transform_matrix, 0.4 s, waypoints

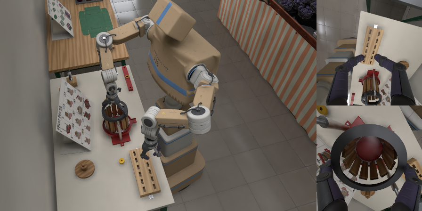R 379 -106 181, 0 0 -100, -51 86 0, 126, tips 0 -88 137, 0 86 138. L 377 353 311, 0 0 -100, 100 1 0, 24, tips 0 20 146, 0 -20 147. Base. Camera 713 952 1537, -34 -54 -77, -86 52 1
right matrix: -0.863 -0.505 0.001 0.379 -0.505 0.863 0.000 -0.106 -0.001 -0.001 -1.000 0.181; gripper: 0.126; thumb: 0.000 -0.088 0.137; index: 0.000 0.086 0.138
left matrix: -0.010 1.000 -0.001 0.377 1.000 0.010 -0.001 0.353 -0.001 -0.001 -1.000 0.311; gripper: 0.024; thumb: 0.000 0.020 0.146; index: 0.000 -0.020 0.147
base: 0.000 0.000 0.000

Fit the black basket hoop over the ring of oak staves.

right matrix: -0.863 -0.505 0.001 0.377 -0.505 0.863 0.000 -0.106 -0.001 0.000 -1.000 0.181; thumb: 0.000 -0.056 0.147; index: 0.000 0.034 0.149
left matrix: -0.010 1.000 -0.001 0.377 1.000 0.010 -0.002 0.353 -0.002 -0.001 -1.000 0.311
base: 0.000 0.000 0.001
